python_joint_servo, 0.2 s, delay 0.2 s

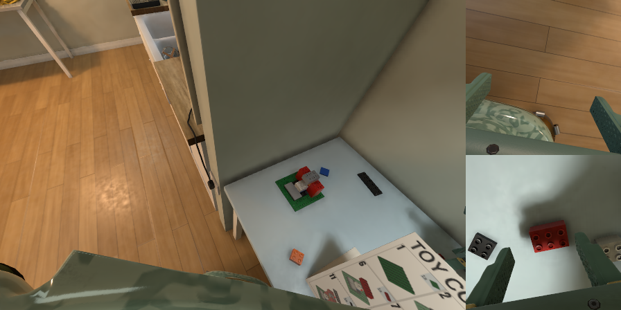R joints 78 92 -112 97 -111 59 -39, 296 -555 804, 0 0 -100, 52 -86 0, 68. L joints -37 2 -1 74 -10 -52 -21, -59 314 513, -20 30 -93, 84 55 0, 110. Torso joints 335. Base. Camera 139 11 1362, 58 10 -81, 16 -99 0
right.servo_j([1.367, 1.603, -1.946, 1.700, -1.938, 1.027, -0.689])
right.gripper.move(0.068)
left.servo_j([-0.654, 0.039, -0.023, 1.291, -0.173, -0.911, -0.374])
left.gripper.move(0.110)
torso.move(0.335)
base.move(0.000, 0.000, 0.000)

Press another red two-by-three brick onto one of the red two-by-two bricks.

right.servo_j([1.317, 1.559, -1.982, 1.629, -1.887, 0.920, -0.673])
